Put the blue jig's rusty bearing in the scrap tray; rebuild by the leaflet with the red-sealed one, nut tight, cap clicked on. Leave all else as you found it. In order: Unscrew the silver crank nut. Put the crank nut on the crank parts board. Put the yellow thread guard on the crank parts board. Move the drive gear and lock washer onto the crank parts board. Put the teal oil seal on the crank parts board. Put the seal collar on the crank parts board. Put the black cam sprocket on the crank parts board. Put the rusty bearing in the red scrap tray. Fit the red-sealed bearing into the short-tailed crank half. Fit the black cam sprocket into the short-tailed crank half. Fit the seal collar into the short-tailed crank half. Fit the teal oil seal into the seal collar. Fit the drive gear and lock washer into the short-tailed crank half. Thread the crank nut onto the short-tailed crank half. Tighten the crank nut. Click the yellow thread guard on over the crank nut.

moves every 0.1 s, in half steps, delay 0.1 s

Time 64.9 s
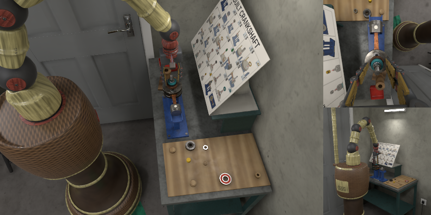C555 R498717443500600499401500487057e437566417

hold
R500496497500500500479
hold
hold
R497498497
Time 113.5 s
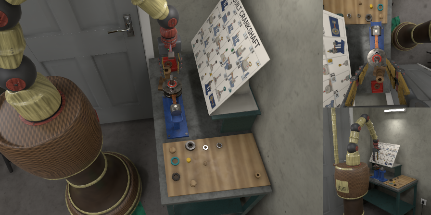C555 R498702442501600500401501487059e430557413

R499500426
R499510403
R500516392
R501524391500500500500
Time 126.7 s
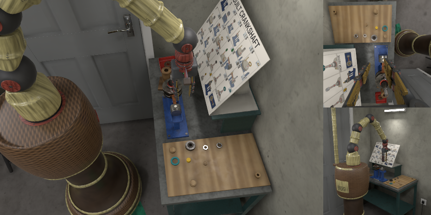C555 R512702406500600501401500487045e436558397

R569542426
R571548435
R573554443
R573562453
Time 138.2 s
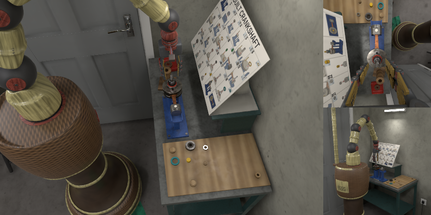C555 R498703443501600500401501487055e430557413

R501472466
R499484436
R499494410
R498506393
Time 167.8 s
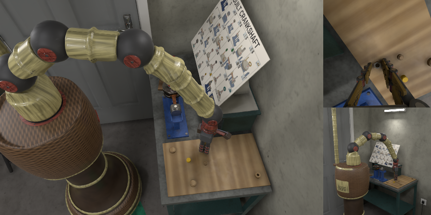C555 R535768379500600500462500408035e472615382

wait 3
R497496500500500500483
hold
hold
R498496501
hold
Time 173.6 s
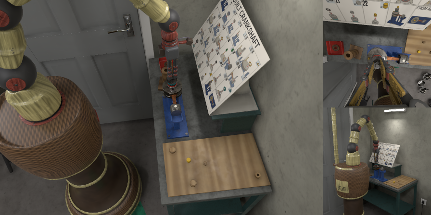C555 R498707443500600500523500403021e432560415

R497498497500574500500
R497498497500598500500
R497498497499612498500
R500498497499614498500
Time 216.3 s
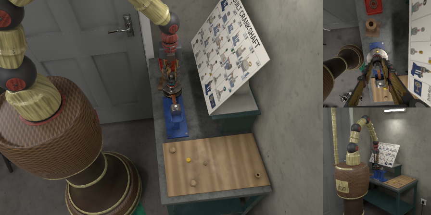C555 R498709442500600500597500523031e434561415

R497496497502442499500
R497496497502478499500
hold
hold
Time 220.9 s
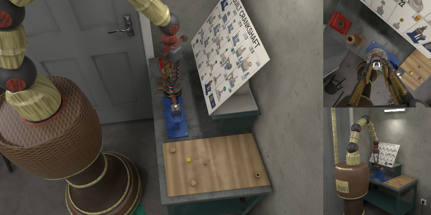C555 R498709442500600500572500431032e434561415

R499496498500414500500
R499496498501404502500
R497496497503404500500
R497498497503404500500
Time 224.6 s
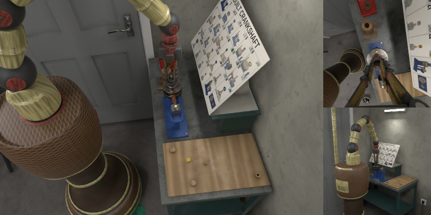C555 R498710442499600500599501487022e434561415

R499496496499560498500
R501498494499560498500
R499498493498556501500
R499496493498536501500
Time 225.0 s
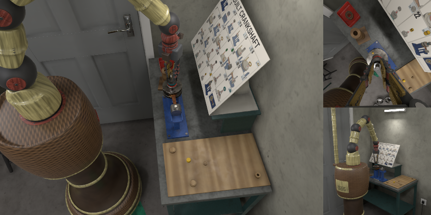C555 R498710443500600500585500448022e434561415

hold
hold
R497496493
R497496493500502500511
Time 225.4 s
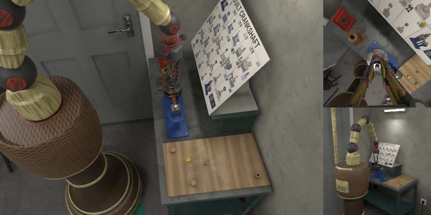C555 R498710443500600500579500439021e434561415

hold
hold
hold
hold
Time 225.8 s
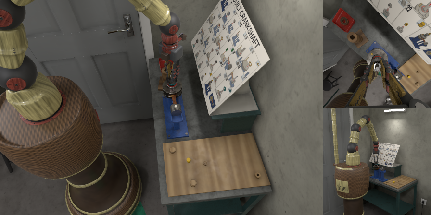C555 R498709443500600501579501438023e434561414

hold
hold
hold
R499498498500492500500
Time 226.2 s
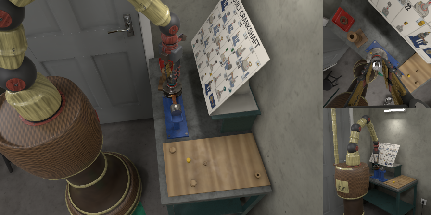C555 R498709442500600500579501438032e434561414

R499498498500460500500
R497498497500426500500
R499496498500408500500
R499496498500404500500
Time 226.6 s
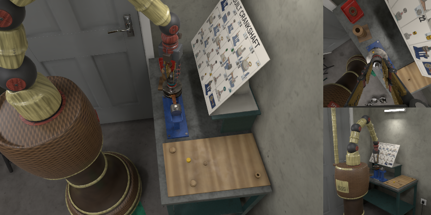C555 R498710442500600500597500478032e434561415

R500496497503402500500
R499498496503408500500
R499496496500442500500
R497496497500478500500
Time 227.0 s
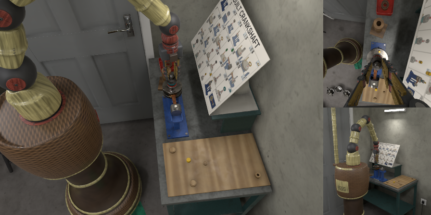C555 R498710442500600500593500536032e434561415

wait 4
R499496498
hold
hold
hold
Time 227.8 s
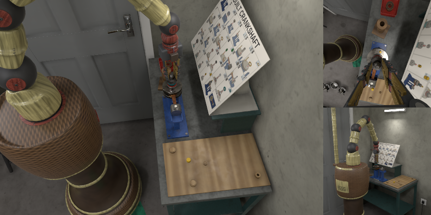C555 R498709442500600500593500537032e434561415

R499496498500500500482
hold
hold
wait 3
R497498497
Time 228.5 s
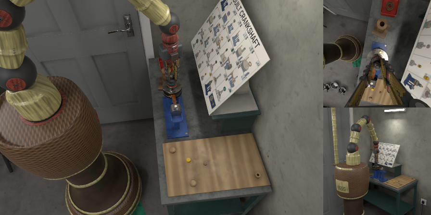C555 R498709442500600500593500537023e434561415

hold
hold
hold
R497498497500510500490
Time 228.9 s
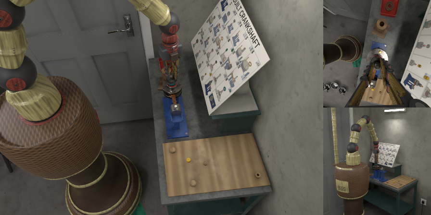C555 R498709442500600500593500537022e434561415

R497498497500534500500
R497498497500550500500
R497498497500558500500
R499498496500562500500
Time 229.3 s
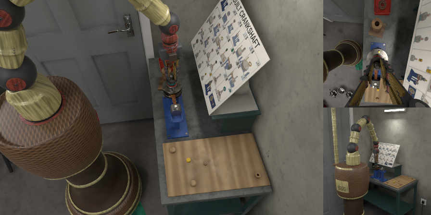C555 R498709442500600500598500519022e433561415

R500496497500562500500
R500496497500548500500
hold
R499496496500508500500
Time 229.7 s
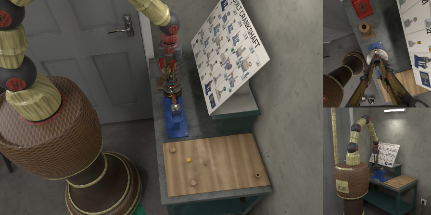C555 R498709443500600500597500477022e434561415

hold
hold
R499496496497524500500
R499496496497546500500
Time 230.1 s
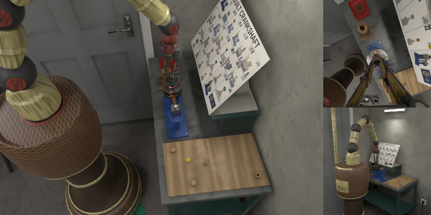C555 R498709443500600501597500476022e434561415

R501496494500558500500
R499496493500558500500
R499496493500558500500
R498496494497554500500
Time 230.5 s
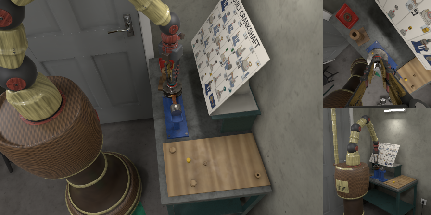C555 R498709443500600501579500439021e434561415

R497496493497536500500
R497498493498516501500
hold
hold
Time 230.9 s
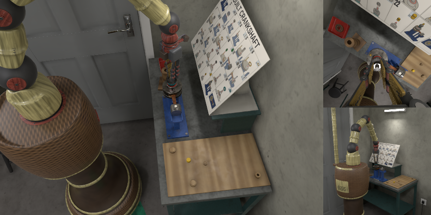C555 R498709443500600500565500424021e434561415

R495498494500502500510
hold
hold
R498496494
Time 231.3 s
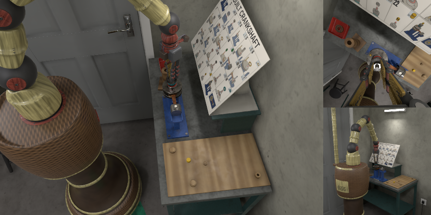C555 R498709443500600500565500424023e433561415

hold
hold
R500498500500494500500
R499498498500462500500
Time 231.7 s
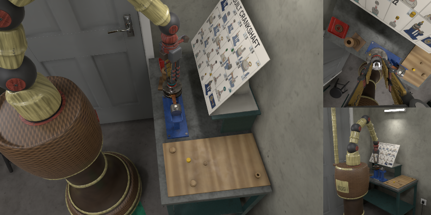C555 R498709442500600500564500424031e434561415

R497496497500426500500
R497496497500406500500
R499496498501402502500
R499498498501404502500
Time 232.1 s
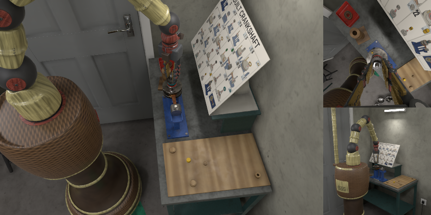C555 R498709442500600500591500458031e433561415

R500498497503410500500
R499498496502442499500
R497496497
R497496497500496500500
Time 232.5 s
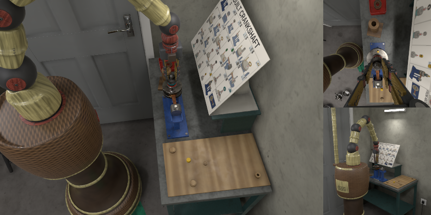C555 R498710442500600500599500516031e434561415

R499496498
hold
R499496498500500500483
hold
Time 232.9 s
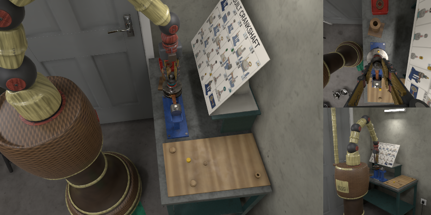C555 R498709442500600500598500518031e434561415

hold
hold
hold
hold
hold
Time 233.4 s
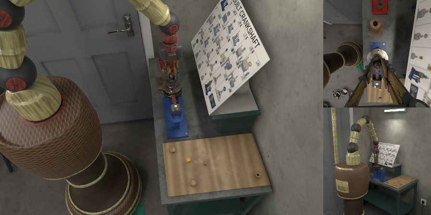C555 R498709442500600500598500518024e434561415

hold
hold
hold
R497498497500504500490
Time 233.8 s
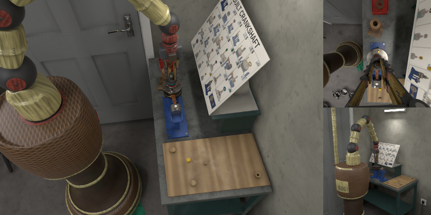C555 R498709442500600500598500518022e433561415

R497498497500520500500
R497498497500536500500
R497498497500544500500
R500496497500542500500
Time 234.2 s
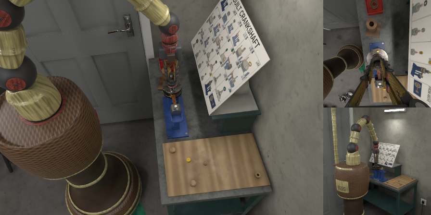C555 R498709442500600500600500503022e433561415

R500496497500528500500
hold
R499496496500504500500
hold
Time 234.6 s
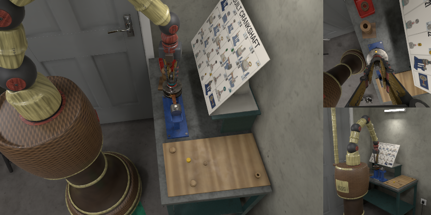C555 R498709442500600500599500487022e434561415

R499494496500502500512
R499482496
R499468496
R500452497
R498450494
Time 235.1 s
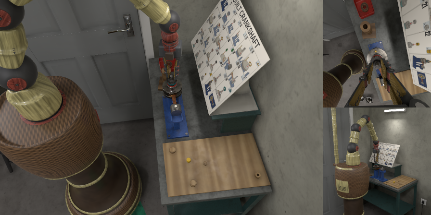C555 R498706442500600500599500486028e432560414

R500462484
R508472468
R512486439
R516496412
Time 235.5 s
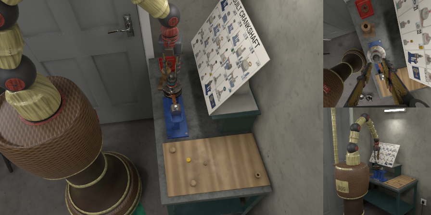C555 R499699436500600500599500486034e429555409

R519506397
R520514391
R520524391
R521530393
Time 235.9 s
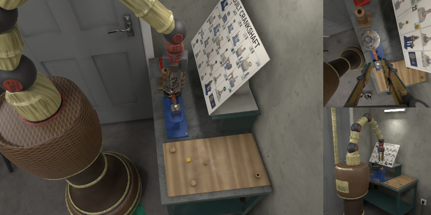C555 R503701417499600501599501486034e431556402

R521538395
R518544398
R517550401
R517554404
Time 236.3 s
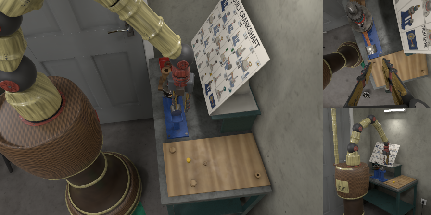C555 R507710395499600501599501486034e438560392

R516562409
R514568416
R512576423
R513582430
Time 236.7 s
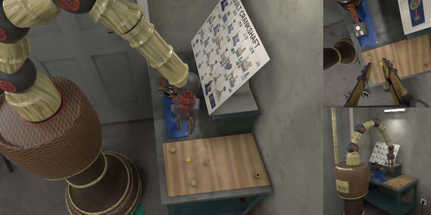C555 R512725375499600501599501486034e449572380

R509592441
R509596451
R505598465
R502590477
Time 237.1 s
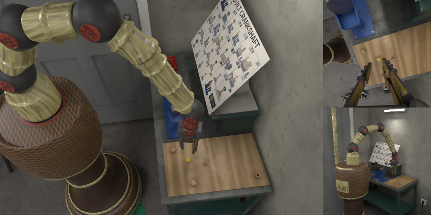C555 R514745364499600500599501486034e458588373

R498572491
R499548498
R498522501
R497506503
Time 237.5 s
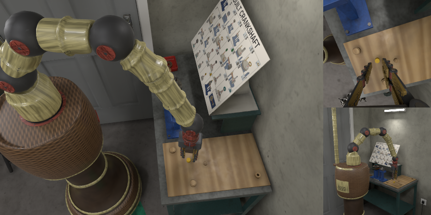C555 R514757362499600500599501486034e462596371

hold
hold
hold
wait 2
R498496504
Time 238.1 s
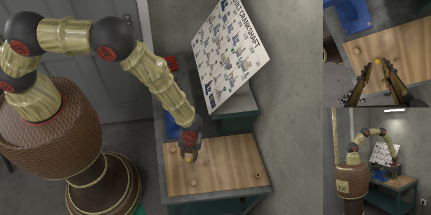C555 R514757362500600500599500486034e462597371

hold
hold
hold
R497520500
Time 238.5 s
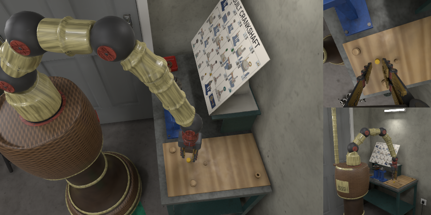C555 R514757363500600500599500486034e462597372

R497542500
R496550501
R500534500
R498516501
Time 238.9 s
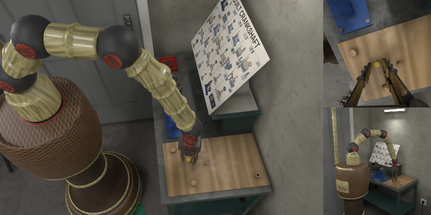C555 R514766362499600500599501486034e465605371

hold
hold
hold
R498496501500500500480
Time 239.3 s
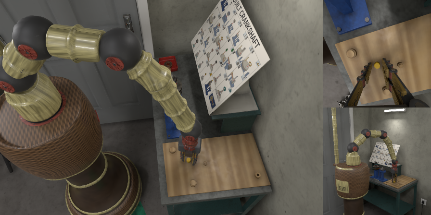C555 R514767363500600500599500486034e465605371

hold
hold
R497496500
hold
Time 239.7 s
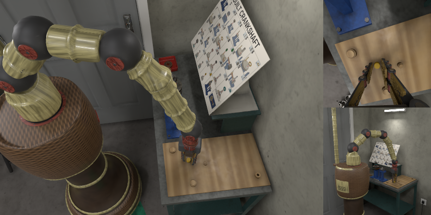C555 R514767363499600500599501486020e465605371

hold
hold
R498498501500500500493
R498494501500500500504
R498472501
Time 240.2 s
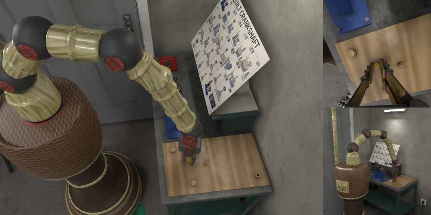C555 R514767362499600500599501486018e465605371

R498446501
R498422504
R495410509
R492398519500500500500
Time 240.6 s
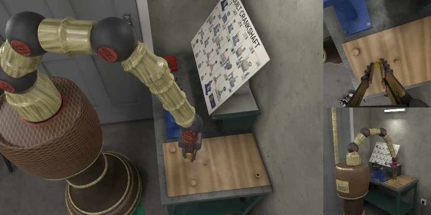C555 R514756363500600500599500486018e462598372

R491394530
R490396542
R488402551
R485408561
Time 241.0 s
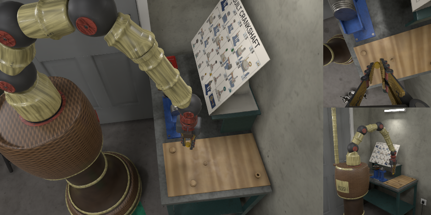C555 R513732371501600500599499486018e452577378

R483414571
R482420579
R480426583
R480434589
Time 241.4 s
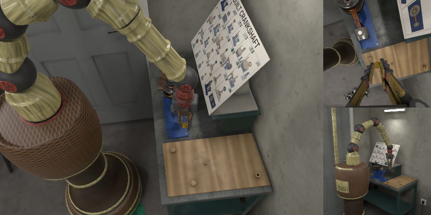C555 R509716387500600499599499486018e442565387

R479440592
R477446596
R477450599
R475458603
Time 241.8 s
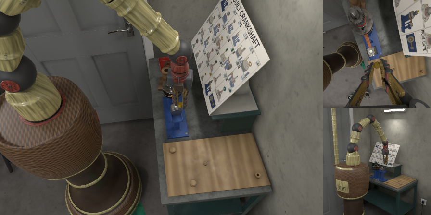C555 R506706404500600499599500486018e436559394

R477462604
R477468604
R477476604
R479486597
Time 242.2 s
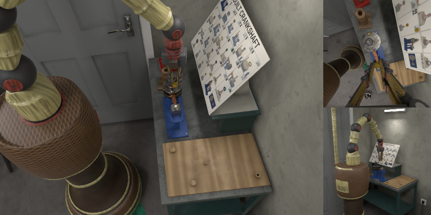C555 R501699428500600499599500486018e429555406

R481496588
R485508564
R489514537
R496510514
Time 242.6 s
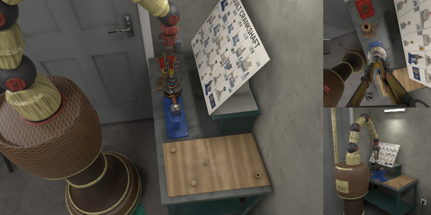C555 R498700442500600499599500486018e429556412

hold
hold
hold
hold
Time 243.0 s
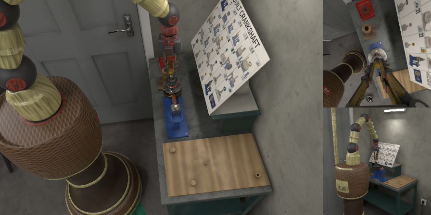C555 R498701443500600500599500486018e429557413

hold
R499498496
hold
hold
